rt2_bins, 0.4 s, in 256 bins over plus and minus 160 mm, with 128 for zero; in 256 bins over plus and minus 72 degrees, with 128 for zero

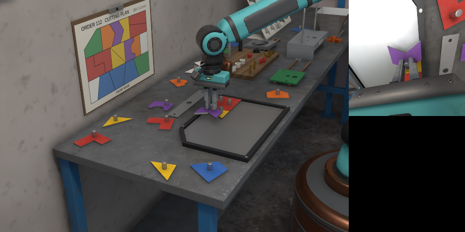R 570 298 834, 0 0 -100, 99 -11 0, 13. Base. Camera 188 1612 1465, 33 -84 -44, -94 -35 -4

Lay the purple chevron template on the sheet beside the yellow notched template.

0 128 128 125 128 128 128 255 128 128 128
